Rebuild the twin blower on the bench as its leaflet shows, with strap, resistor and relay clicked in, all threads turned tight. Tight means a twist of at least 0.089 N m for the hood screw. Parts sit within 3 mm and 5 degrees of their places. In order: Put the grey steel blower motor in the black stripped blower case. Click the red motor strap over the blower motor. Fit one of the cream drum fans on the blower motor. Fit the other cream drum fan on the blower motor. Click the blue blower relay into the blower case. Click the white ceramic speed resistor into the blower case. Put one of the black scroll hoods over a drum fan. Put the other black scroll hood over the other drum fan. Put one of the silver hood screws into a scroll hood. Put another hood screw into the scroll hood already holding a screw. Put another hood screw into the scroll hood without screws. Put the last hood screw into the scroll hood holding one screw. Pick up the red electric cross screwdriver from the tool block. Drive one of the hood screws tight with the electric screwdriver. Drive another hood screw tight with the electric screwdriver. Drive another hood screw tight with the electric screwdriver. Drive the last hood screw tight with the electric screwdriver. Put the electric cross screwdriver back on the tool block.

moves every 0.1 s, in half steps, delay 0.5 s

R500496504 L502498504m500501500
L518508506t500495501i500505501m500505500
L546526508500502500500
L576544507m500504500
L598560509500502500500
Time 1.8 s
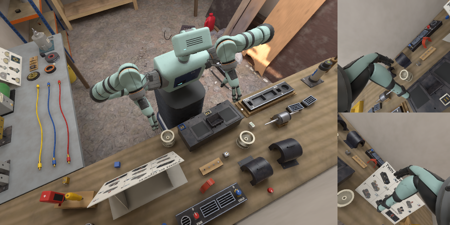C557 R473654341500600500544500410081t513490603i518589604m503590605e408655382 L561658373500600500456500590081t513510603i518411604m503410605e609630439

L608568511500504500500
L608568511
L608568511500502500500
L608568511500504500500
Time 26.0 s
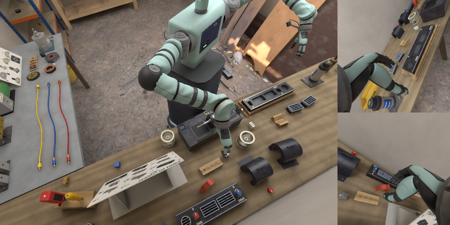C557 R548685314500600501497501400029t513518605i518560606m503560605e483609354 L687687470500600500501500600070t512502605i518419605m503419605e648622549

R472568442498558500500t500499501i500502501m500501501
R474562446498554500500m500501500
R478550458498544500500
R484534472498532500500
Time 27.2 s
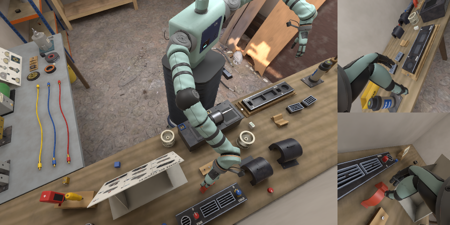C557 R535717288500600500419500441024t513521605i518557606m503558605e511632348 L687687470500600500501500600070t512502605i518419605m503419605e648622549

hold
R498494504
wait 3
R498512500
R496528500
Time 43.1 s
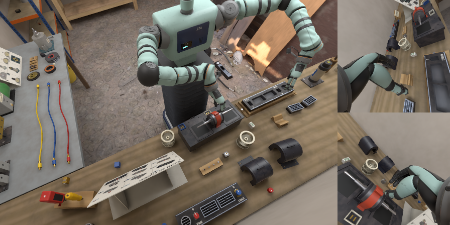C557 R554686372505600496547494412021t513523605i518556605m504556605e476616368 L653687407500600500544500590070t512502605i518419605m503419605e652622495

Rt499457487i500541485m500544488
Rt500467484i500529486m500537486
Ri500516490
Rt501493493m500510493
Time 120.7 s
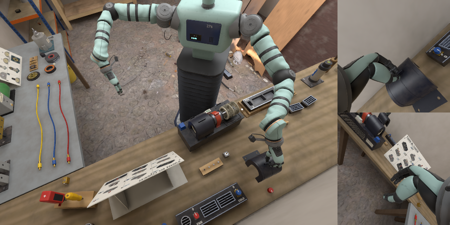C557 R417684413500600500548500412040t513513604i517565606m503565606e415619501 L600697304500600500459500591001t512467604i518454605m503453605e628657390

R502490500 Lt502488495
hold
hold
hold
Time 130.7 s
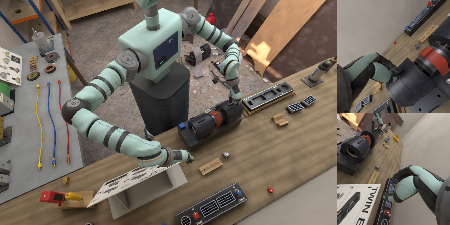C557 R503668299500600500599500517040t513513604i517565606m503565606e417614328 L575696383499600502454498589001t513468605i518454605m503454605e585671473

Lt500494498i499504499m500502499
Lt500499500i500500501m500501500
Lt500501500i500499500m500499500
Lt500502500i500498500m500498500
Li500497499m500497499
Lt500503500i500497500m500497500
Lt500505500i500493500m500495500
Li500492500
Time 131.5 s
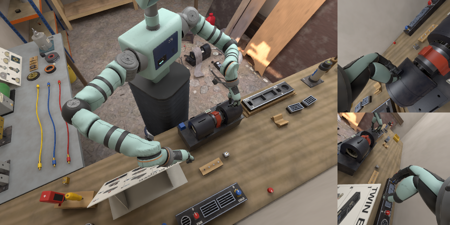C557 R503668299500600500599500517040t513513604i517565606m503565606e417614328 L575696383499600502454498589003t513469605i518453606m503453605e585671473

Li500492500
Li500494500
Li500499501
Li500502500m501498501
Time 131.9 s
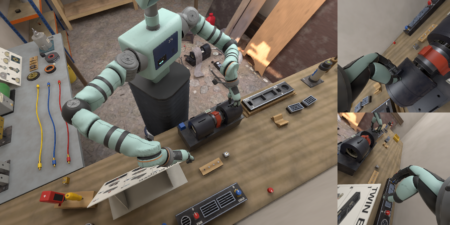C557 R503668299500600500599500517040t513513604i517565606m503565606e417614328 L575696383499600502454498589008t512471605i518452605m503450605e585672473

Li500503500
hold
Li500502500
Ri500501500 Lm500499501
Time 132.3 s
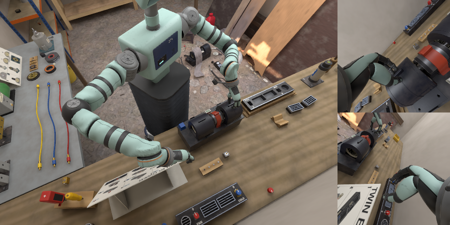C557 R503668299500600500599500517040t513513604i517565606m503565606e417614328 L575696383499600502454498589017t512475605i518443605m503448604e585672473

Rt500494501i501507501m500504500
Rt500486501i502516501m501512501 Lm499499501
Rt500480499i502518499m501519500
Rt500482498i502516497m502520499
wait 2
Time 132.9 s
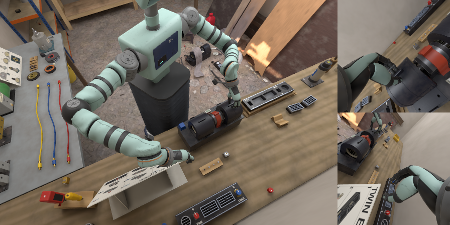C557 R503668299500600500599500517040t513513604i517566606m503565606e417614328 L575696383499600502454498589016t512475605i518446605m504446605e585672473

hold
hold
R526496514500506500500t500505501i500495500m500494500 L508478512500498500500
R556496526500512500500t500510501i500489500m500488500 L520458528500494500500
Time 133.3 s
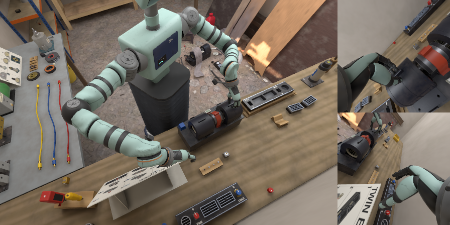C557 R503668299500600500599500517081t513491604i520585606m505588605e417614328 L575696383499600502454498589016t512475605i518447605m503446605e585672473

R578496533500518500500t500514501i500490500m500487500 L542466552500486500500
R590496539500520500500t500513500m500488500 L561482574500480500500m500501499e512490568
R596496543498522500500t500511500i500493499m500488500 L569490584500478500500e509494580
R594498541498522498500t500512500i500490500m500488500 L567492584500480500500
R586516537498522498500t500513500i500489500m500488500 L567492584500480498500
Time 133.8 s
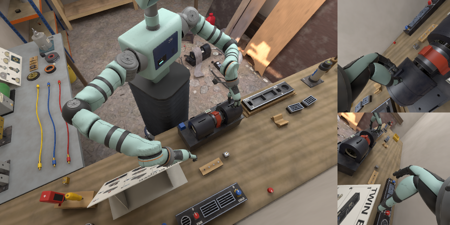C557 R505668300500600500599500515081t513491604i520586605m505588605e418614327 L576695384499600502454498589016t512475605i518447605m503446606e586671473

R574538531500524498500t500511500i500488500m500488500 L567490584500478498500
R552564522500524498500t500510500i500488500m500489500 L567492582500478500500
R530586514498522498500t500503500i500494500m500495500e548526496 L565492582500478500500
R522598512498522498500t500503500i500495500m500497500e542536498 L565492582500478498500
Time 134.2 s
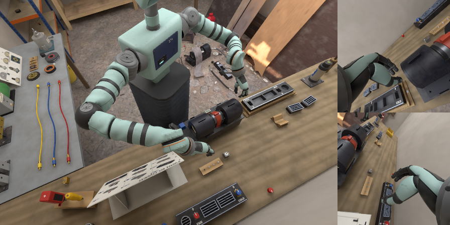C557 R524668307499600500600501500055t513506605i520574606m505572605e431615323 L588690398499600501443498582016t512475605i518447605m503446605e589667487

R520600512500522500500t500502499i500497499 L565492582500478498500
R520598510500522500500t501511497i499493498m500494498 L567490582500478498500
R520600510498522500500t500501500i500498500m500499500 L563492578500478500500e482480546
R520600510498522498500t501509498i500495499m500496498 L548494562500482500500
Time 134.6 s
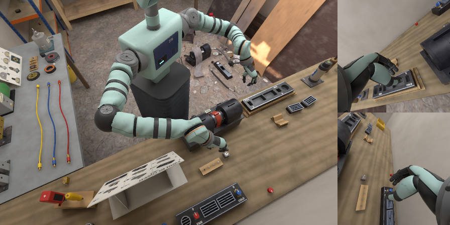C557 R541679314500600500598500481024t513521605i520558606m505556605e448619321 L605688418499600500429499570016t512475605i518447605m503447605e588661509

R518600510500522498500t500497501i501502501m500502501 L534494544502488498500
R518600508500522500500 L516496524
R518594506498522500500
R512576506498518498500 L498496500
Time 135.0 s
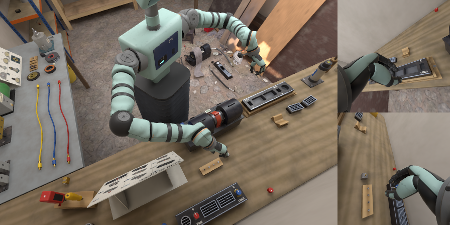C557 R546698316499600501594501467017t513524604i520553605m505554605e455628321 L618687433500600499419500559016t512475605i518447605m503447605e586656520

R506554506498512498500
R502528504
hold
R496498500
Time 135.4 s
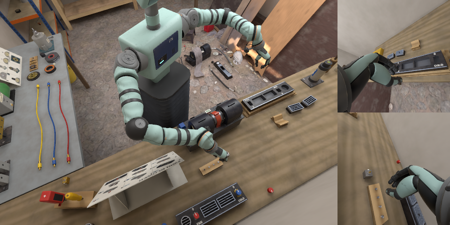C557 R551720318499600501588501452014t513527604i520552605m505553605e464643324 L627687443500600500414500551016t512475605i518447605m503447605e583654526

hold
hold
hold
hold
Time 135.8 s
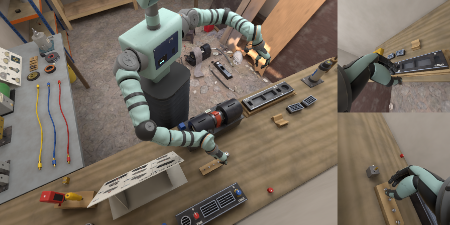C557 R554733319500600500583500444017t513525604i520554605m505554605e469653328 L627687443500600500414500551016t512475605i518447605m503447605e583653526

hold
L496496498
R498496498
L496496498
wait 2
R498512500
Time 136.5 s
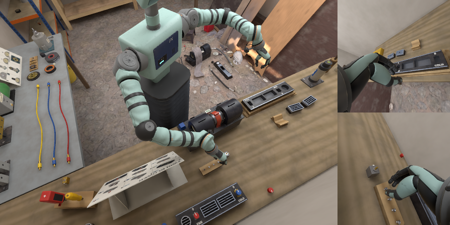C557 R554733319500600500583500444017t513524604i520554605m505554605e468654328 L627687443500600500414500551016t512475605i518447605m503447605e583654526

R500528496500502500500
R500530496
R498524500
R498512502500500500500
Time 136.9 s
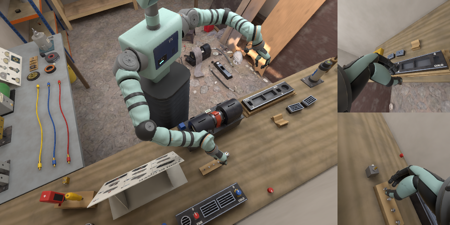C557 R554733318500600500583500444017t513524604i520554605m505554605e468653328 L626687443500600500414500551016t512475605i518447605m503447605e584654525

R496504500i500501500
hold
Ri500501500m500501500
Ri500501500
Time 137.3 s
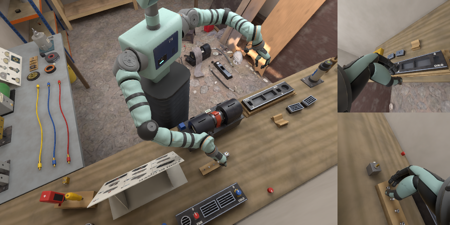C557 R554738318500600500583500444017t513524604i520554605m505554605e470657330 L626687443500600500414500551016t512475605i518447605m503447605e584654525

R496504500t499500500
Rt500501500i500499500m500498500
R496502498t500503500i500496500m500496500
R498498498
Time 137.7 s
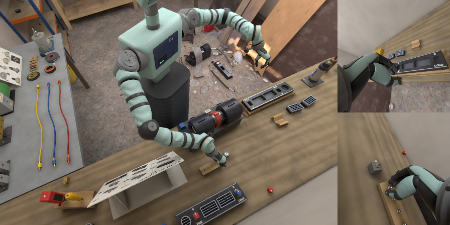C557 R554739318500600500583500444017t513525604i520553605m505554605e470658330 L626687443500600500414500551016t512475605i518447605m503447605e584654525

Rt500504500i500496500m500495500
Rt500504500i500496500m500495500
Ri500496500m500495500
Rt500504500i500495500m500495500
Rt500504500i500495500m500495500
Rt499500500i499494500
Rt500501499i499499499m500500499
